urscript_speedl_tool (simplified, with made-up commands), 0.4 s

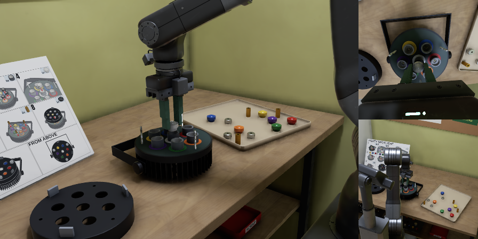R -29 295 797, 0 100 0, 73 0 68, 28. Base. Camera 414, -1 34 94, 100 4 0

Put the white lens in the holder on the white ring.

speedl(in_tool([0.001, 0.004, 0.002, 0.00, 0.00, 0.00]), a=5)
rq_move(255)
set_base([0.000, 0.000, 0.000])
